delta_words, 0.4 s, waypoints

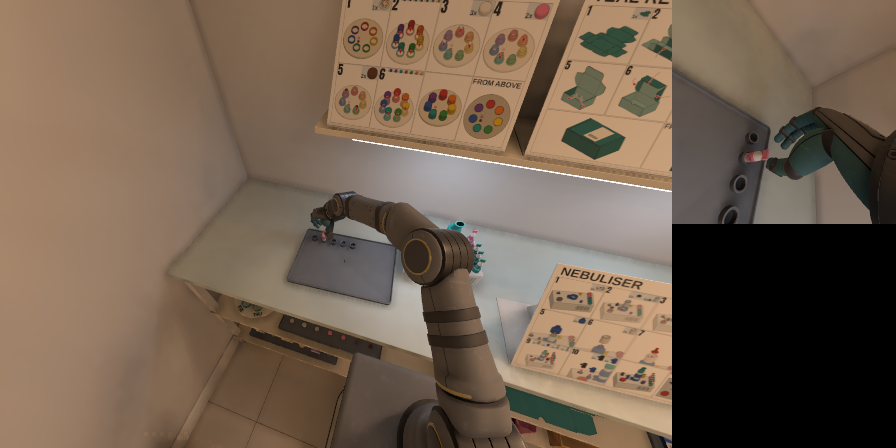R -45 649 558, 10 99 14, -79 0 61, 22, tips 12 22 104, 20 57 105, 6 57 105. Base. Head 17 49. Camera 734, 0 75 66, 100 0 0

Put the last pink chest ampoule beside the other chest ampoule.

R right 1 down 41 near 1 tipaway 0 open 1t500499501m500500500 B500500500
